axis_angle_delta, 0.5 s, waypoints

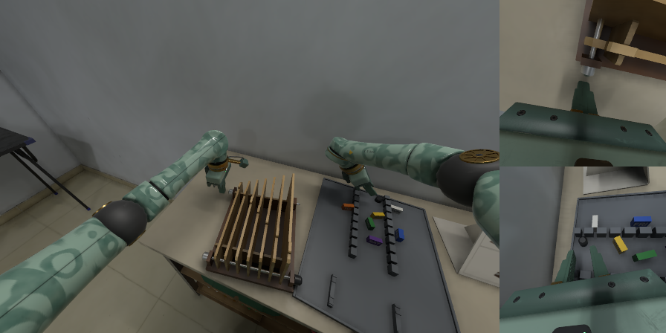R 583 -432 846, -15 -70 -70, -98 22 0, 28. L 599 103 821, 1 0 -100, -97 23 -1, 0. Base. Head 0 42. Camera 174 0 1320, 74 0 -67, 0 -100 0

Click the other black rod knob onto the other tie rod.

right position: -0.9 -3.8 -4.0; rotation: 0.61 0.70 0.36 0.1
left position: 0.0 0.0 0.0
base: 0.0 0.0 0.0
head: 0.0 0.1
